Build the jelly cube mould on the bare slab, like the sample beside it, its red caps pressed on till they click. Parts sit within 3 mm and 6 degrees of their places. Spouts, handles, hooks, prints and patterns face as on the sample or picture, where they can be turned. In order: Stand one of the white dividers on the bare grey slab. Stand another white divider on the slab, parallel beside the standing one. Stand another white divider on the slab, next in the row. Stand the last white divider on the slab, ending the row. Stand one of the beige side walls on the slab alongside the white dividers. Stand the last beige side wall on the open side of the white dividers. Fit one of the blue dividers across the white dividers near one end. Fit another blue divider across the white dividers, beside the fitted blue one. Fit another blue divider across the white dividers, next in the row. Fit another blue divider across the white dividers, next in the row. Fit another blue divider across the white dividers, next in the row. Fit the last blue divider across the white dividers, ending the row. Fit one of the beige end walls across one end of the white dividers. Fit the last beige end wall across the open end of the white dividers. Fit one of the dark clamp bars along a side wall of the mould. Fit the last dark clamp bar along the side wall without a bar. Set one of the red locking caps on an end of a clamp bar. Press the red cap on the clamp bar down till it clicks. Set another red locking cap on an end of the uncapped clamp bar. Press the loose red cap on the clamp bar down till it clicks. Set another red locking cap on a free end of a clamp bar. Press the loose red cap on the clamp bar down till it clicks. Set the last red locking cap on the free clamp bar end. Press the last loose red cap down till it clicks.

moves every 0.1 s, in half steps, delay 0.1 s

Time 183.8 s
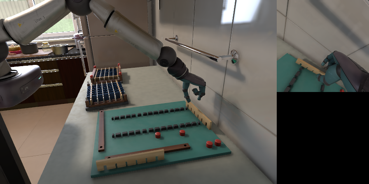C524 R556586418508600502599492514018t515524624i516570626m507544574r490540566l479539559e452485411

R508526494
hold
hold
R499500499500502500500
hold
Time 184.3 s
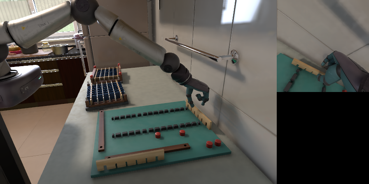C524 R559591417509600501599491510018t515524624i516570626m507544574r490540566l479539559e454491413

hold
hold
hold
R497512497501500499500t500505500i500494500
R497524497
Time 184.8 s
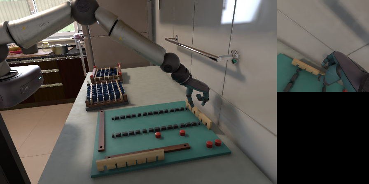C524 R559591417508600501599491510018t515524624i516570626m507544574r490540566l479539559e454491414

R497538497t500505500i500494500
R497542497t500505500i500494500
R497532497t500504500i500494500
Rt500504500i501494500
R499506499t500505500i501493500
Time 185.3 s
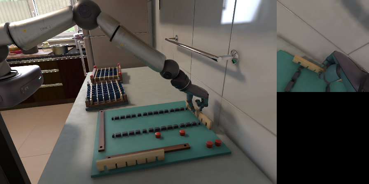C524 R559597417509600502599491510005t515532625i516560626m507544574r490540566l479539559e455495412

Rt500505500i501494500
Rt500505500i501493499
Rt500502499i500497499
Rt500506498i501493498m500500499r500500499
Rt501510496i502489496m500500497r500500497l500500498
Rt501511497l501500497
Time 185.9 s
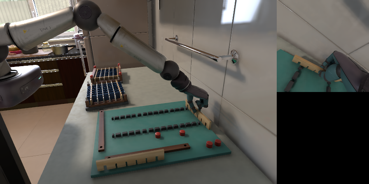C524 R559598417509600502599491510000t515536624i517554626m507544574r490540565l479539559e456496412

Rt501511497i502488496m500500497r500500497
Ri501489496m500500497r500500497l501501497
Rm500500497
Rr500500498l501499501
Rl501500501
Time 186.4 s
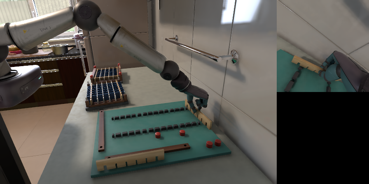C524 R559598417509600502599491510000t515536625i517553626m507544569r491540561l480539555e456496412

Rm500500499l501500501
Rl501500501
hold
hold
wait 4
R499476499
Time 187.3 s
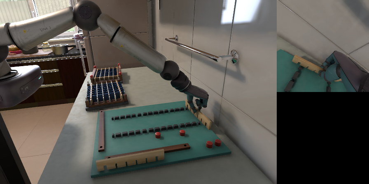C524 R559598417509600502599491510000t515536625i516553626m507544568r491540560l480539556e456496412

R496452499
R493414502500498500500
R483390509500494500500
R458390529499484501500
R427410552499474501500
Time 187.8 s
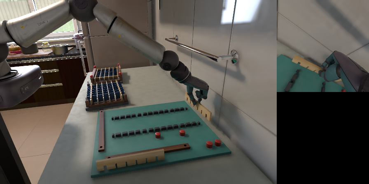C524 R558586418509600502599491511000t515536625i516553626m507544568r491540560l480539556e453489413

R401444574499464501500
R385470587499458501500
R379488597499454501500
R376494600499452501500
R376496600499452501500
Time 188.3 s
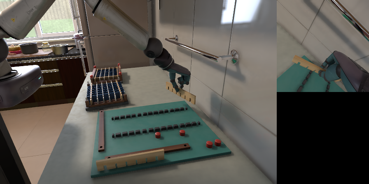C524 R539577432508600503594492534000t515536625i516553626m507544568r491540560l480539556e446470406

R374496598499452501500
R374498598500452503500
R374498598500452503500
R374498598500452503500
R376498597500452503500
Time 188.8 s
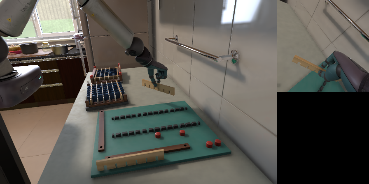C524 R516577452506600504578493562000t515536625i516553626m507544568r491540560l480539556e442463397

R374498595500454503500
R374498595501454501500
R373498597501454501500
R374498598500452500500
R376498597500452500500
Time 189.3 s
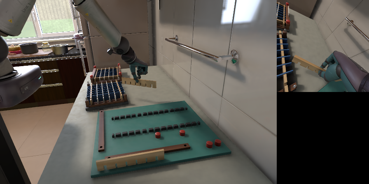C524 R492577470503600505556494582000t515536625i516553626m507544568r491540560l480539556e441461396

R376498597501452501500
R374498595501454501500
R374498595501454501500
R376498597501454501500
R378498594503454500500
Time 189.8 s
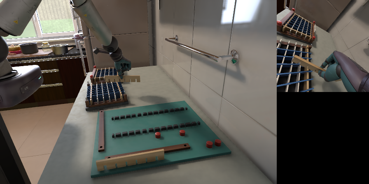C524 R469577490502600506528494596000t515536625i516553626m507544568r491540560l480539556e441462403

R383498590503456500500e494508561
R390498582503458500500e493508562
R401498574501464501500e491508561
R412498565501468501500e492510554
R426502556501472501500e494514547
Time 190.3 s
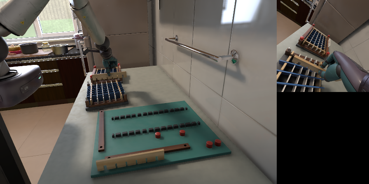C524 R447577506500600507501493600000t515536625i516553626m507544568r491540560l480539556e439463414

R437506548503476500500
R451514536503482500500
R466518523501488499500
R480516512
R490510504
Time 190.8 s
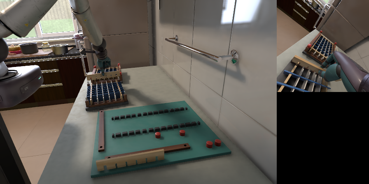C524 R437579515498600508487492599000t515536625i516553626m507544568r491540560l480539556e439466422

hold
hold
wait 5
R499500499
R499504499501500501500
R499510499
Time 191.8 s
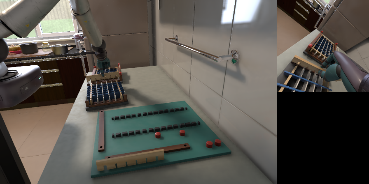C524 R437580515499600508487492599000t515536625i516553626m507544568r491540560l480539556e440467423

R499512499
R499514499
R499514499501500501500
R499514499
R499514499
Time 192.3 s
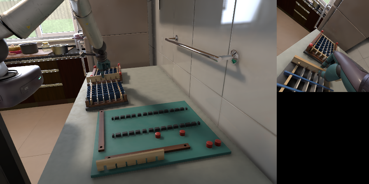C524 R436583515498600508487492599000t515536625i516553626m507544568r491540560l480539556e441470423

R499514499
R499514499
R499516499
R500514497
R500514497
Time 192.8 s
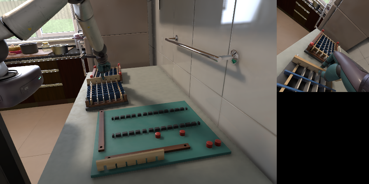C524 R436586516497600509487491599000t515536625i516553626m507544568r491540560l480539556e443473423

R497514497
R497514497
R497514497
R499514499
R499514499
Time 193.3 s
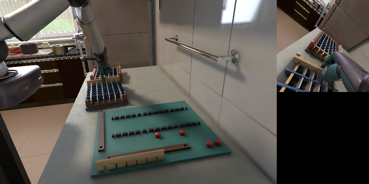C524 R436589515497600509487491599000t515536625i516553626m507544568r491540560l480539556e445476423

R499514499
R497514497
R497514497
R499514499
R499514499
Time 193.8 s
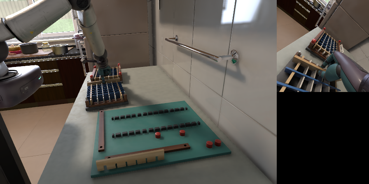C524 R436592515497600509487491599000t515536625i516553626m507544568r491540560l480539556e446479423

R499516499
R499512499
R499508499
hold
hold
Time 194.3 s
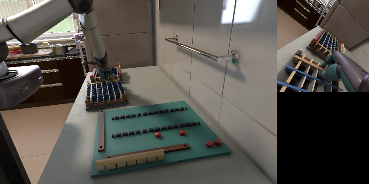C524 R436595516497600509487491599000t515536625i516553626m507544568r491540560l480539556e447481424

hold
Rt501509498i501491497l500499501
R500500497t500503499i500497499l500500501
Rt500499500i500501500l500501500
R500496497t500497500i500503500l500501500
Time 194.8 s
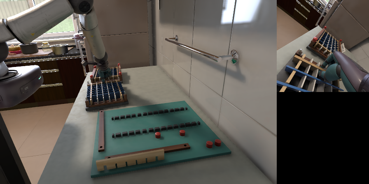C524 R436595516497600509487491599000t515536625i516554626m507544568r491540560l480538557e447482424

R497478497t500495500i499505500
R499452496t501485499i499517499m500500503r500500502l500500501
R501418484t500490499i499515499m500499503l500500502
R508398469t500494500i499510500m500499504
R520410430499502501500m500499503r499500502
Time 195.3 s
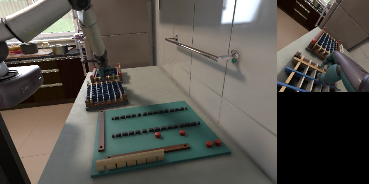C524 R437590515497600509487491599017t515523624i515568625m507543570r491540562l479539558e445477423

R532440395t500501500m500500502l500500501
R542472365m500501502r500500502l500500501
R546490352r500500502
R546498347500502500500r500500502
R546502347r500500502e501496364
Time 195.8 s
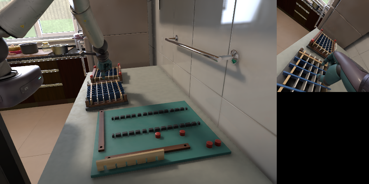C524 R443579497497600508488491599019t515524624i515571626m507543573r490540564l479539559e444467404

R546502347
R546504347
R546502347
R546502347
R546502347500502500500
